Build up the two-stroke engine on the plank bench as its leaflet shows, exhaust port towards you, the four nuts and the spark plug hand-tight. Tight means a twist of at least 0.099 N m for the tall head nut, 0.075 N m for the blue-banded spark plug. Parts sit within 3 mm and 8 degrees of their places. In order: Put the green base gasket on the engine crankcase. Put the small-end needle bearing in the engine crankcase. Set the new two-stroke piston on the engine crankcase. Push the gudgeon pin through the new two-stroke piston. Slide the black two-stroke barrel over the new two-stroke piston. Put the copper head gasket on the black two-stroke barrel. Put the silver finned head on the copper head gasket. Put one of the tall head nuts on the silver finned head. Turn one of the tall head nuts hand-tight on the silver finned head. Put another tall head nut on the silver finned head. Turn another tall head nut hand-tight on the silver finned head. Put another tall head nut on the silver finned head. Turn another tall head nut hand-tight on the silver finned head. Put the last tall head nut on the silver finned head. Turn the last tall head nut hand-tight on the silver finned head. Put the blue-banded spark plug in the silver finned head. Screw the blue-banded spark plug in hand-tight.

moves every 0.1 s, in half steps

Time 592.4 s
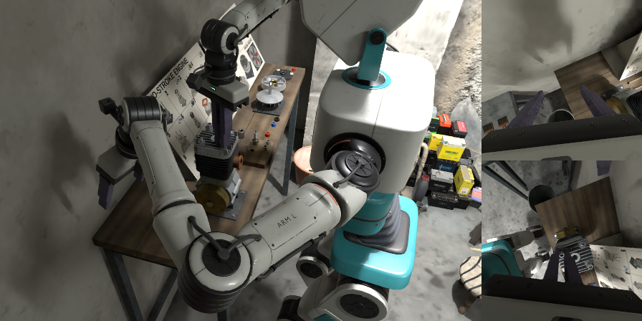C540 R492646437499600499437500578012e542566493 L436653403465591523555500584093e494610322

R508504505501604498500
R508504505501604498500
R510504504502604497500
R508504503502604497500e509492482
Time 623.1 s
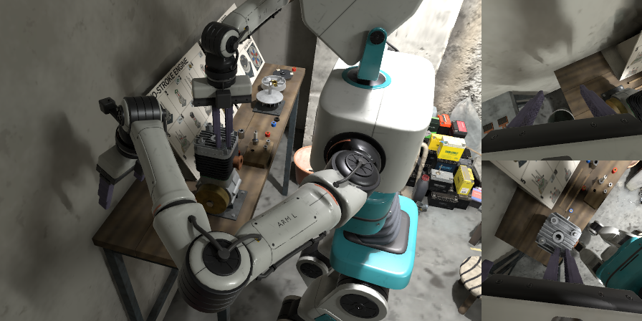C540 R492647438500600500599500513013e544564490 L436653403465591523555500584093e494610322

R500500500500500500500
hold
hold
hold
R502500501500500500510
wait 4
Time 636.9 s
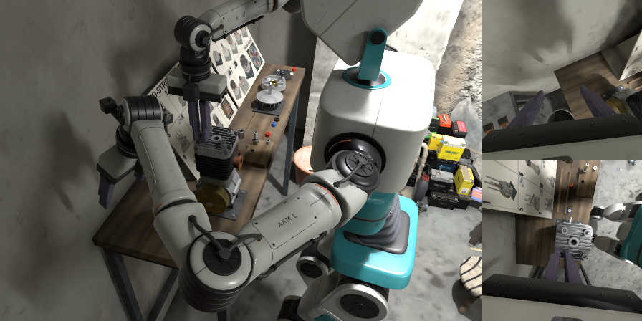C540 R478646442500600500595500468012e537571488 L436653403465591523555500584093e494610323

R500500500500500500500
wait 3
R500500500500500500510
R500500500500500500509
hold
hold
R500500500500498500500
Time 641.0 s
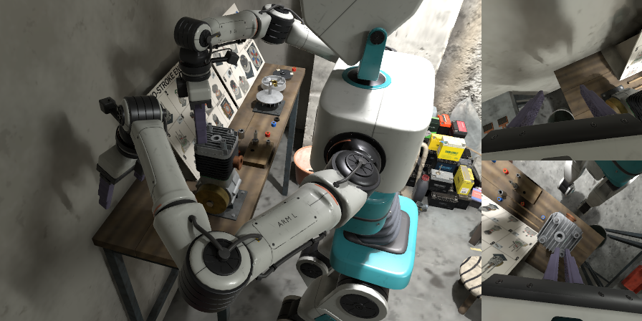C540 R478647442500600500519500402012e525595498 L436653403465591523555500584093e494610322

hold
R500500500500502500500
R500500500500538500500
R500500500500582500500
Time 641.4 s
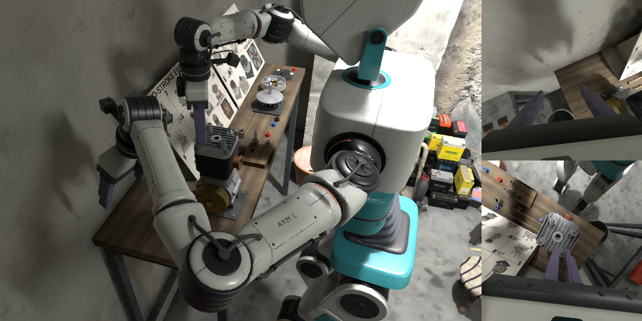C540 R478647442500600500499500400012e525595498 L436653403465591523555500584093e494610322

R500500500500602500500
R500500500500608500500
R500500500500610500500e507482500
R500500500500608500500
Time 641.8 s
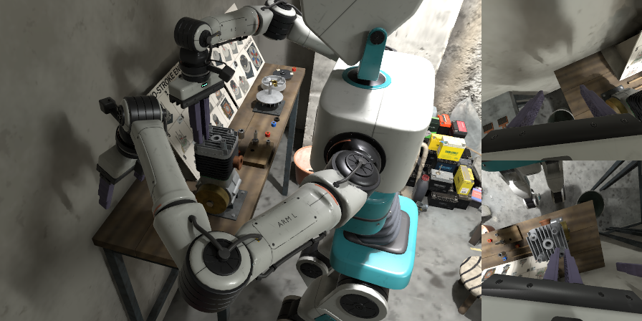C540 R478647441500600500426500433012e526592498 L436653403465591523555500584093e494610322

R500500500500608500500
R500500500498608499500
R502500501500608500500
R502500501500610500500
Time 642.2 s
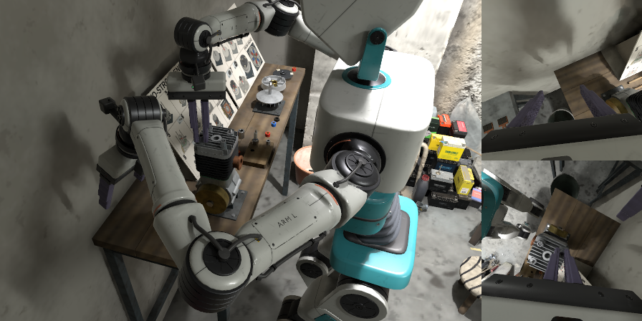C540 R478647441500600500400500509012e527589498 L436653403465591523555500584093e494610322

R502500501498610499500
R502500501500608500500e509480494
R502500501501608498500
R502500501499608497500
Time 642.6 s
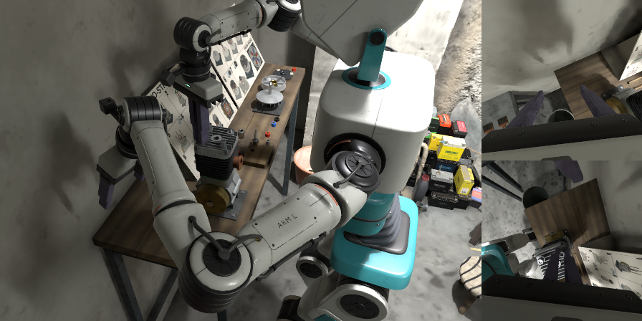C540 R478647441500600500440500580012e529585497 L436653403465591523555500584093e494611323

R502500501500608500500
R502500501500608500500
R502500501501608498500e511476490
R502500501501608498500
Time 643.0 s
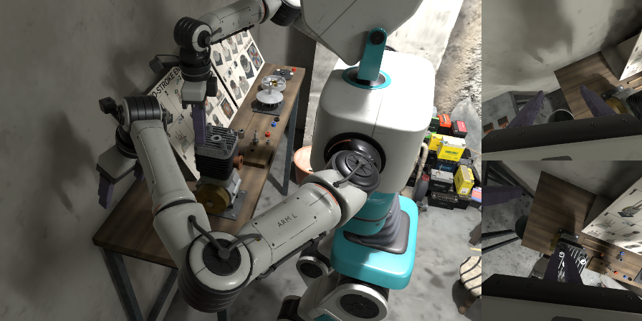C540 R478647442500600499518501598012e531581495 L436653403465591523555500584093e494610323

R502500501500610500500
R502500501501610498500
R503500499501608498500
R503502499500608500500
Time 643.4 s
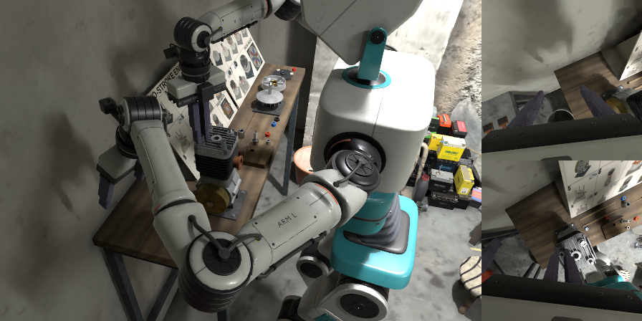C540 R478647442500600500585500553012e533577493 L436653403465591523555500584093e494610322

R503502499500608500500
R502502501501608498500
R502502501499608497500e517480477
R500502500500606500500
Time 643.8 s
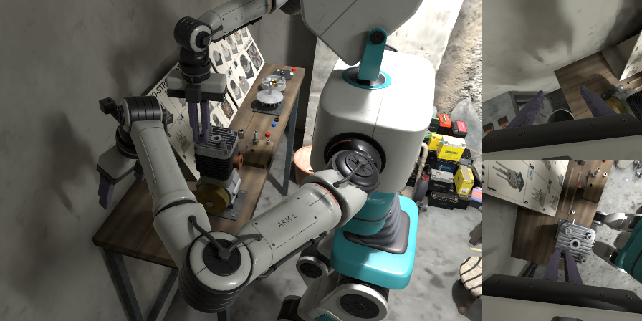C540 R478647442500600499596500473012e536572489 L436653403465591523555500584093e494610322

R500502500500572500500e505494492
R500500500500528500500
hold
hold
R500500500500498500510
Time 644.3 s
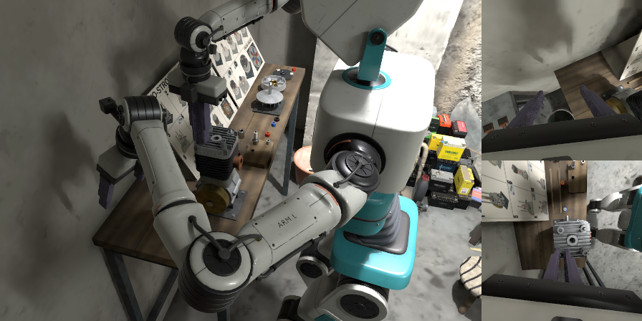C540 R478647442500600499588500452012e537571488 L436653403465591523555500584093e494611323

R500500500500498500509
hold
hold
R500500500500498500500
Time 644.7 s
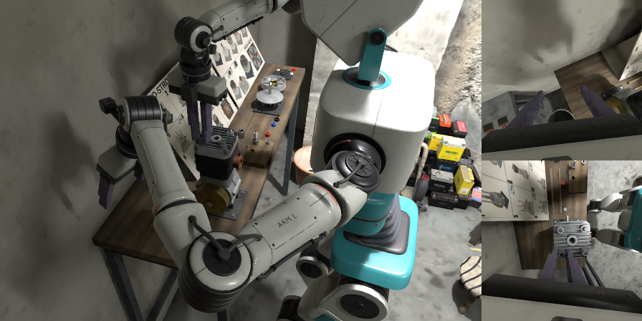C540 R478647442500600499588500453021e537571488 L436653403465591523555500584093e494611323

R500500500500464500500
R500500500500422500500
R500500500500400500500
R500500500500396500500
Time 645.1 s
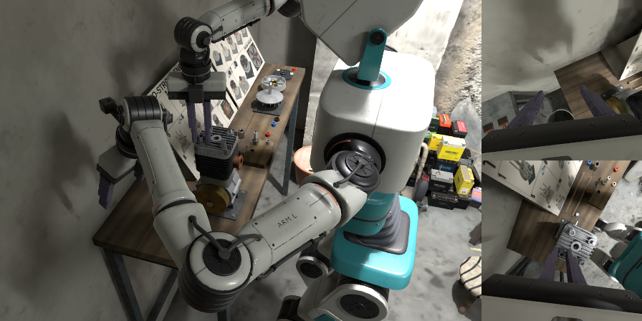C540 R478647442500600500599500510021e535574491 L436653403465591523555500584093e494611323

R500500500500394500500
R500500500500394500500
R500500500499396502500
R500500500499396502500
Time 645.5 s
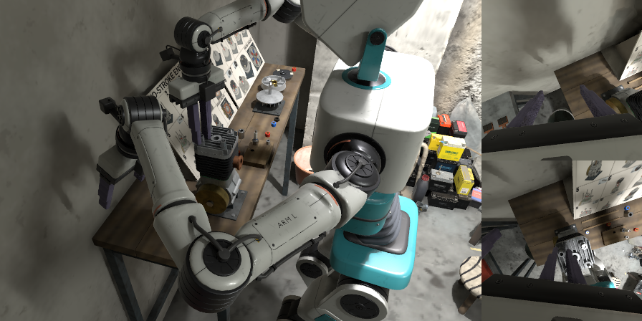C540 R478647442500600499562501579021e532579494 L436653403465591523555500584093e494611323

R500502500500394500500
R500502500500394500500
R498500499500396500500
R500500500500396500500
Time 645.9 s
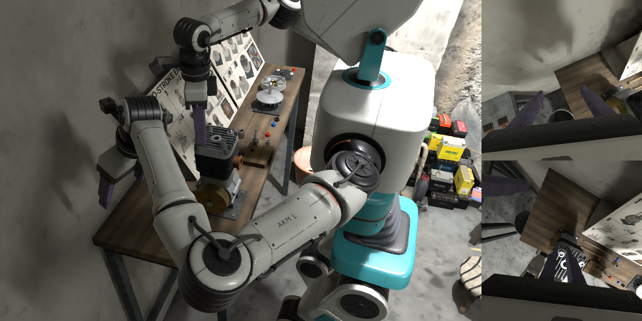C540 R478647442501600499486501599021e530584496 L436653403465591523555500584093e494611323

R501500498499394502500e494510506
R501500498499394502500
R500500500500396500500
R500500500500396500500
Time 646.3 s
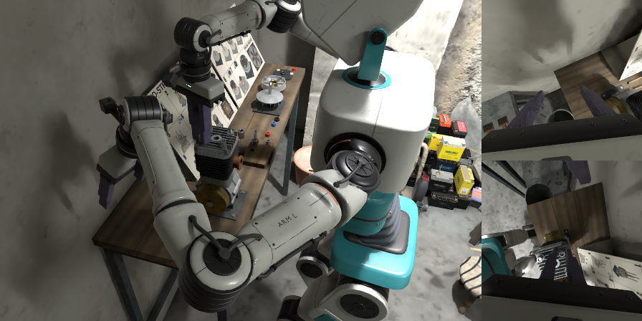C540 R478647442501600500419501559021e528587497 L436653403465591523555500584093e494610322

R500500500500394500500
R500500500500394500500
R500500500500394500500
R500500500500396500500
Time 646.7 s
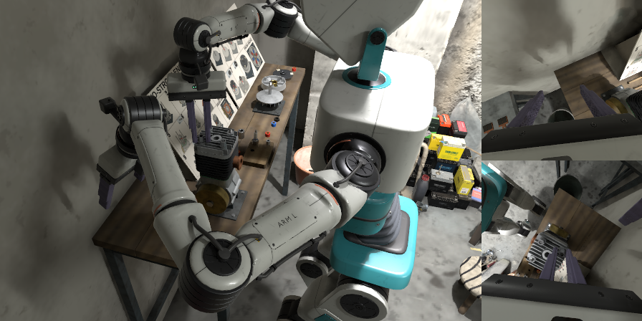C540 R478647442501600500402500482021e527591498 L436653403465591523555500584093e494610322

R500500500500396500500
R500500500499394502500
R500502500499394502500
R499500502502396501500
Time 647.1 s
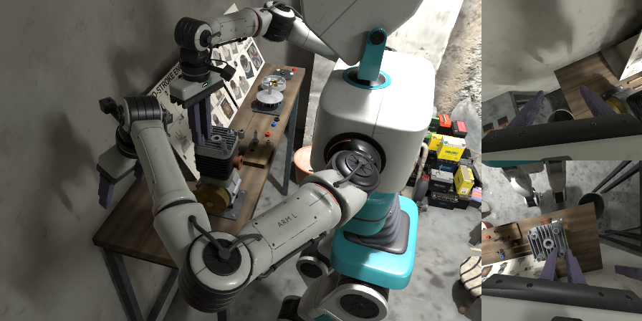C540 R478647442500600499445499417021e526594499 L436653403465591523555500584093e494610322

R500500500502396501500
R501500498500398500500
R500500500500430500500
R500500500500472500500
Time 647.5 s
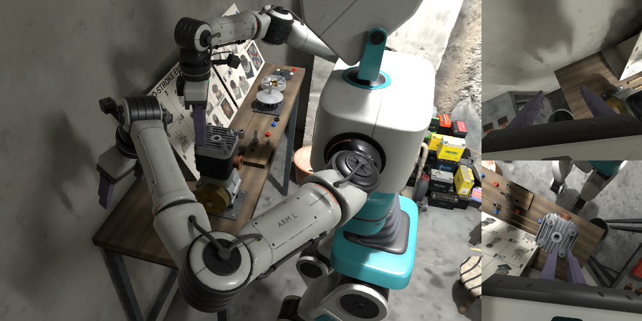C540 R478647442500600499503499400021e525596499 L436653403465591523555500584093e494610322

hold
R500500500500500500479
hold
hold
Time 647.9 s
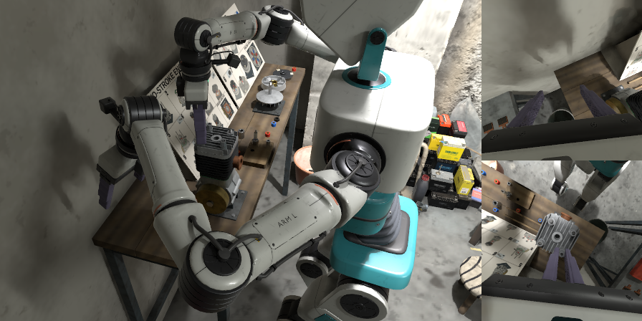C540 R478647442500600499503499400012e525596499 L436653403465591523555500584093e494610322

hold
R500500500500504500500
R500500500500538500500e503490499
R500500500500580500500
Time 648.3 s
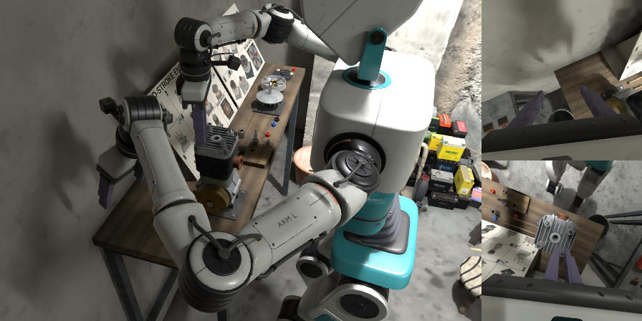C540 R478647442500600499483499401012e525595499 L436653403465591523555500584093e494610322

R500500500500600500500
R500500500501604498500
R500500500501606498500
R500500500500606500500
